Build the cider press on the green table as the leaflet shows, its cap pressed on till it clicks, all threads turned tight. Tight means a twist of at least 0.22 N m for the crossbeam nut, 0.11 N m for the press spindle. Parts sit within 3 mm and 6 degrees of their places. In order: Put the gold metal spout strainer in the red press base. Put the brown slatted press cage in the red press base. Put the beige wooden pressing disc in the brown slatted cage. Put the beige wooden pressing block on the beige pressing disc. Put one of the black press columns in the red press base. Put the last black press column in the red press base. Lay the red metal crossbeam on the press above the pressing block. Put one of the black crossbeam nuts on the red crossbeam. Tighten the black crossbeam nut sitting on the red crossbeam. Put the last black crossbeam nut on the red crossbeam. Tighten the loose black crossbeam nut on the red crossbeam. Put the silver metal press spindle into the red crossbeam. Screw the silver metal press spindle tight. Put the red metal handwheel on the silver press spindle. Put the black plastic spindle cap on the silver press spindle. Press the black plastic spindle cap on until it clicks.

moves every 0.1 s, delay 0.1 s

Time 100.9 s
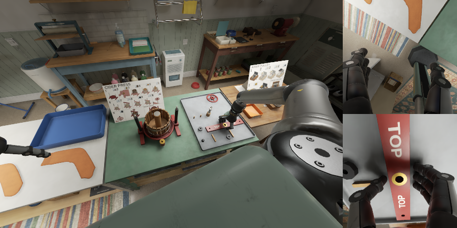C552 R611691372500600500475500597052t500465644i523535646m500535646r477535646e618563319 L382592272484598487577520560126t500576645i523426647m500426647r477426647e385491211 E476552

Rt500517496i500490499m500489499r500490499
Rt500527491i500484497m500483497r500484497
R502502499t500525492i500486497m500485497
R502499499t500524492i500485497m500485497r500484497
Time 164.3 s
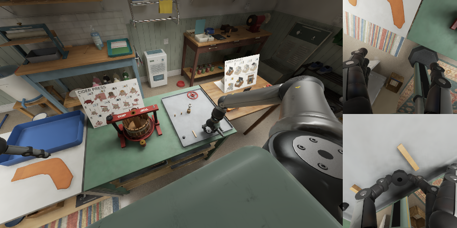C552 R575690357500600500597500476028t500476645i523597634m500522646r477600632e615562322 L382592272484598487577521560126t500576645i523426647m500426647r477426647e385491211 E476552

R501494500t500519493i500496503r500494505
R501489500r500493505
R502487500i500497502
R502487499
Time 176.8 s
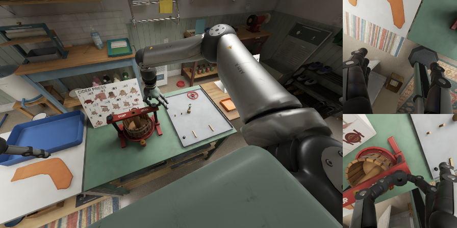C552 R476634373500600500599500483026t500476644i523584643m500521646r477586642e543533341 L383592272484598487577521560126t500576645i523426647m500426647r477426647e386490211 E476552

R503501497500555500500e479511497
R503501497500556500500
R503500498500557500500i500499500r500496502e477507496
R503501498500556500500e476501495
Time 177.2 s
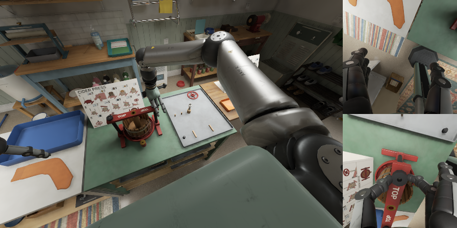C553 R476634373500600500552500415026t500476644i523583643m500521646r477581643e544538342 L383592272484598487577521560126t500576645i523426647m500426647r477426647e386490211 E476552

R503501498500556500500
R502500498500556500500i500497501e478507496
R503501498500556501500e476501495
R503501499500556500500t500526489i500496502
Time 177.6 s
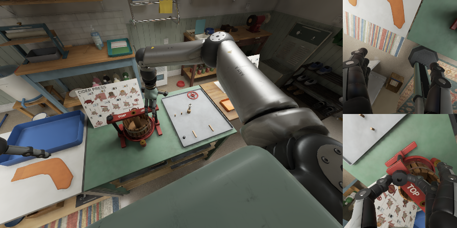C553 R475635373500600500470500404026t500476644i523580644m500521646r477578645e544538342 L383592272484598487577521560126t500576645i523426647m500426647r477426647e386490211 E476552

R503500499500556500500e478507496
R503501499500556500500e477502495
R503501499500555500500e476503495
R503500499500556500500e478506496
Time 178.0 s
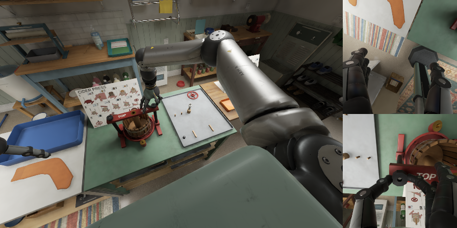C552 R475635373500600500405500469026t500477644i523578645m500521646r477578645e543537342 L383592272484598487577521560126t500576645i523426647m500426647r477426647e386490211 E476552

R503501499500557500500e478507496
R503501499500556500500e476504495
R503501499500556500500e476504495
R504501499500556500500e479506496
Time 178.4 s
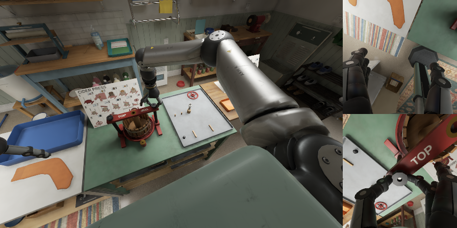C552 R475635373500600500409500542026t500477644i523577646m500521646r477578645e543537342 L383592272484598487577521560126t500576645i523426647m500426647r477426647e386490211 E476552

R504501499500556500500e479505496
R504501499500551500500t500515495m500477491e478507496
R504501499500540500500t500501500m500497500
R504501499500520500500t500499500m500501500
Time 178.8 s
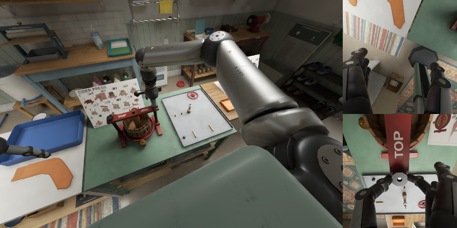C552 R475635373500600500466500594027t500476644i523577646m500521646r477578645e544537342 L383592272484598487577521560126t500576645i523426647m500426647r477426647e386490211 E476552

R504501498500495500500
R503501498500472500500t500500499
R503501498500455500500t500499500m500500499
R502501498500446500500t500496500m500504500e471490492
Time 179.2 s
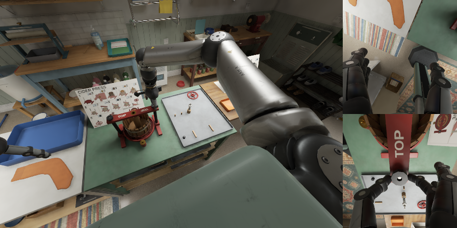C552 R475635373500600500450500587032t500474644i523577646m500523646r477578645e544538342 L383592272484598487577521560126t500576645i523426647m500426647r477426647e386490211 E476552

R502501498500443499500t500494500i500512493m500507500r500512494
R502500498501443500500t500493500i500514492m500507500r500516491
R502500498500443500500t500497500i500514492m500504500r500515491
R503501499500442500500i500513492m500501500r500511492
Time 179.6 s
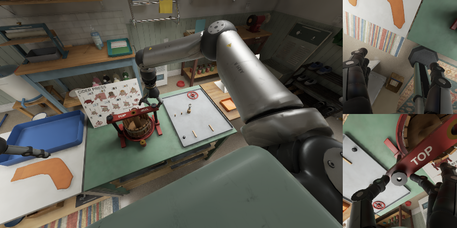C552 R475634373500600500402500519044t500468644i523588640m500530646r477590639e542531341 L383592272484598487577521560126t500576645i523426647m500426647r477426647e387490211 E476552

R503501499500443500500i500511492r500510492
R504501498500444499500i500508493r500508494
R503500498501444499500i500505496e476502494
R503500499500443500500i500503497r500502498e481509497
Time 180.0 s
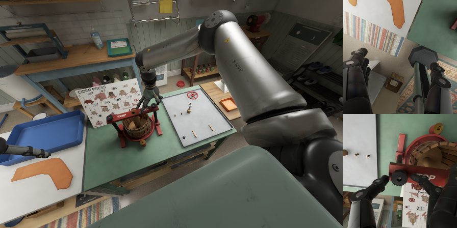C552 R475635373500600500423500437045t500468644i523600631m500530646r477602630e539525339 L383592272484598487577521560126t500576645i523426647m500426647r477426647e386490211 E476552

R504501499500443500500e481509497
R504502499500443500500r500502498e480509497
R504501499500443499500e479510497
R504501499500444499500r500503497e480510497
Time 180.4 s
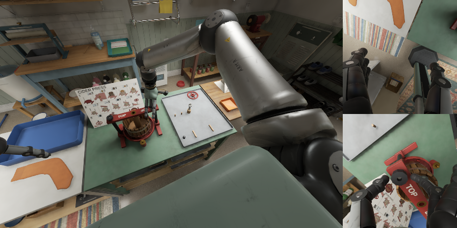C552 R475635373500600500499500400045t500468644i523602629m500530646r477600632e539525339 L383592272484598487577521560126t500576645i523426647m500426647r477426647e386490211 E476552

R503501499500445500500r500504497e480507496
R503501499500446500500e480507496
R503500499501447500500r500502498e478507496
R504501499501446500500e480509497
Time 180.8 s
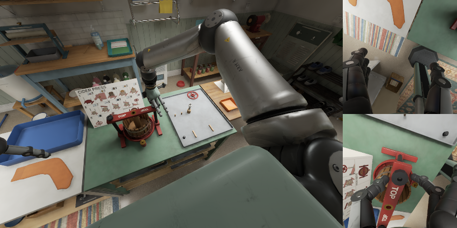C552 R476635373500600500574500433045t500468644i523602629m500530646r477602629e539525339 L383592272484598487577521560126t500576645i523426647m500426647r477426647e386490211 E476552

R504501499500446500500e479509497
R503501499500446499500e480510497
R503500499501447499500e479510497
R503501499500446500500m500499500e480510497
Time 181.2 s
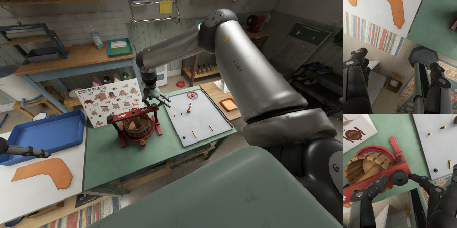C552 R476635373500600500598500519045t500468644i523602629m500530646r477602629e539525338 L383592272484598487577521560126t500576645i523426647m500426647r477426647e386490211 E476552

R503501500500446500500t500504500m500495500e480510497
R503501499500448500500t500508500m500492500
R503501499500455500500t500511500m500489500e475503494
R503500499501467500500t500502500m500496499
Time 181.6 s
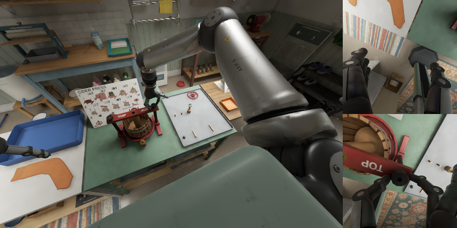C553 R475635373500600500563500578035t500472644i523602629m500525646r477602629e539524338 L383592272484598487577521560126t500576645i523426647m500426647r477426647e386490211 E476552

R503501499500482500500t500509497i500498502m500485495r500496503
R503501499t500519493i500496504m500471487r500494505
Rt500526489i500494505m500464481r500494505
Ri500494505r500494505
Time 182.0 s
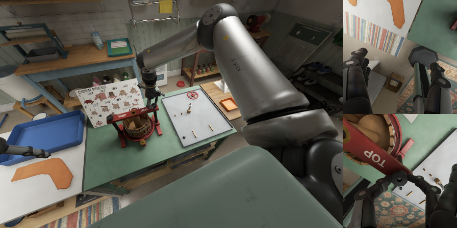C553 R476635373500600500543501590027t500476644i523599632m500521645r477597633e537522337 L383592272484598487577521560126t500576645i523426647m500426647r477426647e386490211 E476552

R503500498501502500500t500526489i500494505m500463481r500494505
R503500499501511500500i500493505r500493505
R503500499500523500500i500493505r500493504e485521502
R504500498499538500500i500493504r500495504
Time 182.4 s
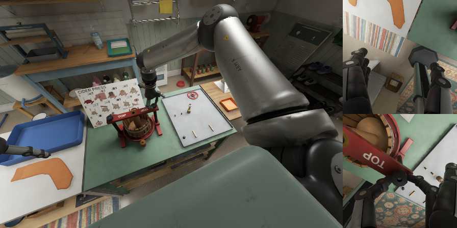C552 R475635373500600501554500584026t500476644i523592637m500521645r477591639e538523338 L383592272484598487577521560126t500576645i523426647m500426647r477426647e386490211 E476552

R504501498499550500500i500493504r500494504
R504501498500556500500i500493504r500494503
R504500498500557500500i500493504r500498501
R504501498500557500500r500499500
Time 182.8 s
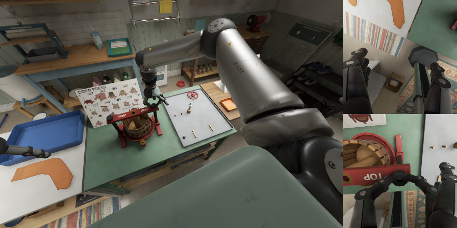C553 R476635373500600500599500514026t500476644i523583643m500521646r477583643e542532341 L383592272484598487577521560126t500576645i523426647m500426647r477426647e386490211 E476552

R504501497500556500500r500497501
R504501497500556501500
R503501497499556501500i500499500r500496502e481516498
R503501497499556500500e477508496
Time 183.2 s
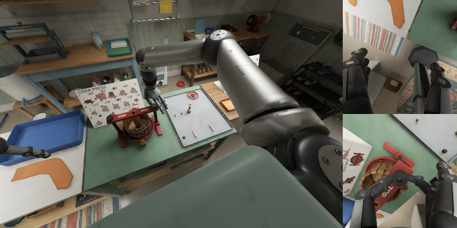C553 R476635373500600500582500442026t500476644i523580644m500521646r477581644e544537342 L383592272484598487577521560126t500576645i523426647m500426647r477426647e386490211 E476552

R503501497500556500500i500498500r500497501e478506496
R503501498500556500500e479505496
R503501498500556500500e478507496
R502500498500556500500e478507496
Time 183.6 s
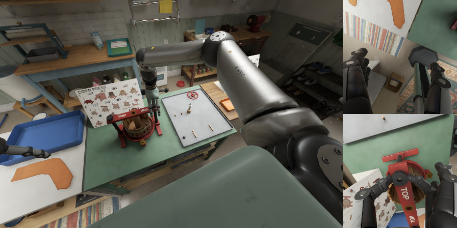C553 R476635373500600500509500400026t500476644i523578645m500521646r477577645e544538342 L383592272484598487577521560126t500576645i523426647m500426647r477426647e386490211 E476552

R502501498500556500500e476503495
R503501498500556500500e476503495
R503500499500556500500e479505496
R503501499500556500500e478506496
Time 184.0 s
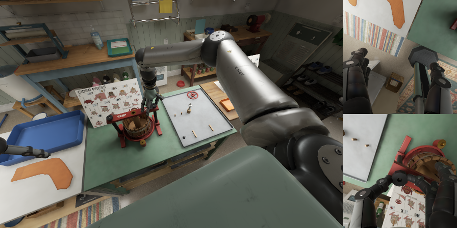C552 R475635373500600500430500428026t500477644i523578645m500521646r477577645e543537342 L383592272484598487577521560126t500576645i523426647m500426647r477426647e386490211 E476552

R503501499500557500500e478506496
R503501499500556500500e476503495
R503501499500557500500e476503495
R503501499500557500500e478507496
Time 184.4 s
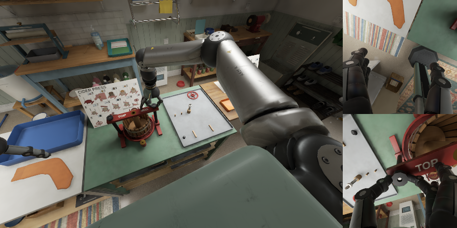C552 R475635373500600500400500506026t500477644i523578645m500521646r477577645e543537342 L383592272484598487577521560126t500576645i523426647m500426647r477426647e386490211 E476552

R504501499500557500500e478507496
R504501499500556500500e478507496
R504501499500556500500t500521492m500469486e478507496
R504501499500546500500t500508498m500487496e478507496
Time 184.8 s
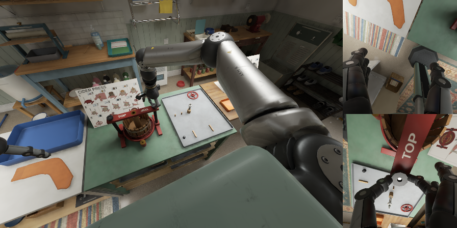C552 R475635373500600500449500586026t500476644i523578645m500521646r477577645e544538342 L383592272484598487577521560126t500576645i523426647m500426647r477426647e386490211 E476552

R504501499500532500500t500499500m500500501
R504501499500507500500m500501500
R504501498500482500500
R503501498500463499500t500500499m500500499
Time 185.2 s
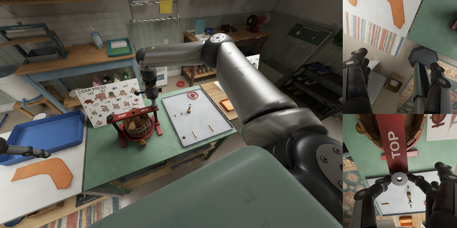C552 R475635373500600500466500594031t500474644i523578645m500523646r477577645e544539342 L383592272484598487577521560126t500576645i523426647m500426647r477426647e386490211 E476552

R502501498500450499500t500498500i500502499m500502500r500502499e473493493
R501500498500443500500t500494500i500508496m500506500r500508496
R502500498500443500500t500493501i500516491m500507500r500514493e473491492
R503501499500444500500m500505500r500514492
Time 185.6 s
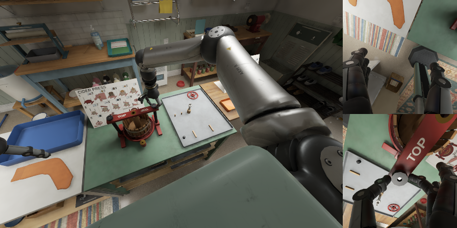C552 R475635373500600500410500544038t500471644i523583642m500527646r477582643e542534341 L383592272484598487577521560126t500576645i523426647m500426647r477426647e386490211 E476552

R503500499500444500500t500498500i500515490m500502500r500513491
R503501498500443500500i500510493r500512491e472492491
R503501498500443500500t500501500i500507495e474496492
R503500499501443499500i500504497r500506496e476503494
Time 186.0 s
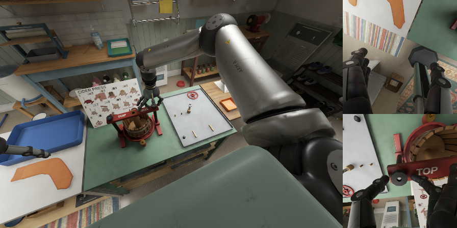C552 R475635373500600500408500460044t500468644i523600632m500530646r477598633e540527339 L383592272484598487577521560126t500576645i523426647m500426647r477426647e386490211 E476552

R504501499501444499500r500503498e479507496
R504501499500443500500e479506496
R504501499500443500500e480509497
R503501499500444500500e482512498
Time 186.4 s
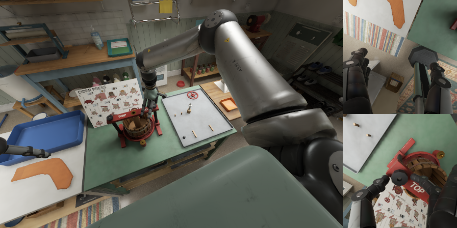C552 R475635373500600500471500404044t500468645i523602629m500530646r477602629e539525339 L383592272484598487577521560126t500576645i523426647m500426647r477426647e386490211 E476552

R504501498500444499500
R504501499501445499500e479507496
R503500499501445500500e480509497
R504502498500446500500e480509497
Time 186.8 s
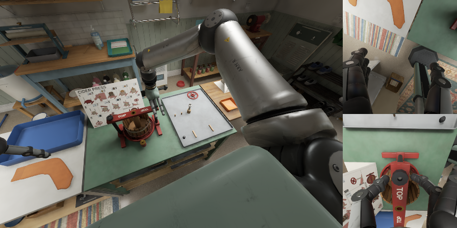C552 R476635373500600500553500415044t500468645i523602629m500530646r477602629e539525339 L383592272484598487577521560126t500576645i523426647m500426647r477426647e386490211 E476552

R503501499500446500500e479510497
R503501499500445499500e479510497
R504501499500446499500e480510497
R503500500500447500500e480510497
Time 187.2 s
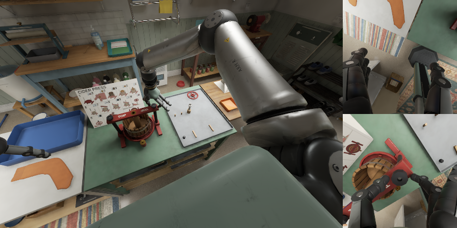C552 R476635373500600500598500482044t500468645i523602629m500530646r477602629e539525339 L383592272484598487577521560126t500576645i523426647m500426647r477426647e386490211 E476552

R503501500500446500500e481510497
R503500499501445500500t500503500m500497500e479507496
R503501499501444500500t500507500m500494500
R503500499500450500500t500510500m500490500e475503494
